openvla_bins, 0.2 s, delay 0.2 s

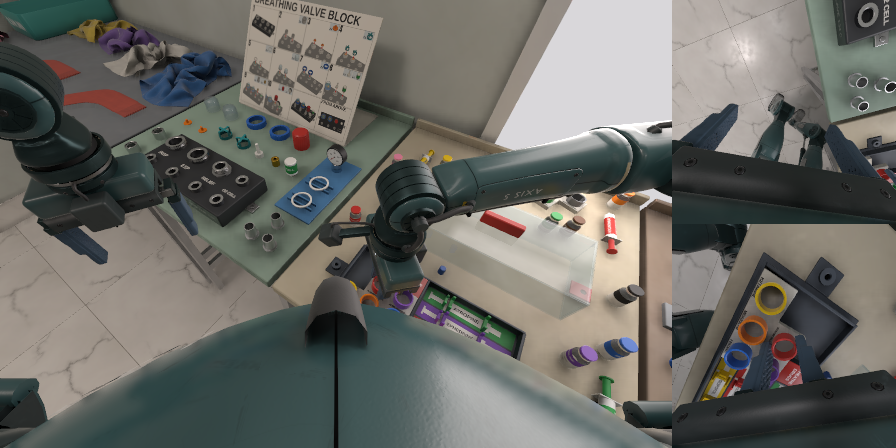R 75 98 456, -1 61 79, -19 -78 60, 29. L -269 22 386, -1 62 78, 91 -32 26, 110. Base. Head 0 52. Camera 1315, 0 -62 -79

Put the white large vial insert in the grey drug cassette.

128 130 131 128 128 128 44 128 128 128 128 128 128 255 128 128 128 128 128
